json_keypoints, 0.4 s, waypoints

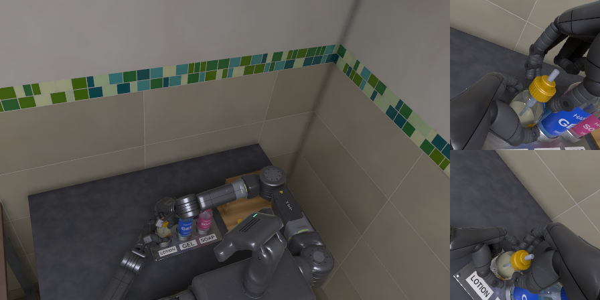R 447 88 138, -1 -1 -100, 94 33 -1, 42, tips 15 18 124, 24 75 125, 7 75 125, -10 40 66, -21 39 59. L 448 85 71, 16 -88 -45, -98 -18 1, 57, tips 15 -10 124, 24 -80 125, 6 -83 125, -10 -42 57, -22 -42 52. Base. Camera -320 356 1382, 60 -36 -71, -39 -91 13
{"right": {"points": [448.4, 89.5, 257.5, 418.1, 78.3, 137.9, 476.2, 98.7, 137.2], "thumb": [14.7, 18.4, 124.1], "index": [23.7, 75.0, 125.0], "middle": [6.7, 74.8, 125.3], "ring": [-9.9, 40.1, 65.6], "little": [-21.3, 38.6, 59.2]}, "left": {"points": [428.9, 190.2, 125.6, 410.2, 78.0, 71.5, 485.5, 91.9, 70.9], "thumb": [14.7, -10.1, 124.3], "index": [24.3, -80.3, 125.3], "middle": [6.2, -82.9, 125.0], "ring": [-10.1, -42.3, 56.8], "little": [-22.0, -42.0, 51.5]}, "base": [0.0, 0.0, 0.000]}

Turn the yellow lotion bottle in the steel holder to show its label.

{"right": {"points": [448.6, 89.1, 258.1, 424.3, 69.7, 138.1, 472.2, 108.6, 138.0], "thumb": [14.3, 18.1, 124.2], "index": [23.7, 75.2, 125.1], "middle": [6.6, 74.9, 125.2], "ring": [-10.0, 39.9, 66.0], "little": [-21.0, 38.6, 59.3]}, "left": {"points": [428.9, 190.3, 125.5, 406.3, 77.4, 71.5, 489.5, 92.7, 70.9], "thumb": [14.7, -7.1, 124.3], "index": [23.3, -86.3, 125.3], "middle": [6.2, -86.7, 125.0], "ring": [-10.0, -40.1, 65.7], "little": [-21.0, -39.4, 57.5]}}
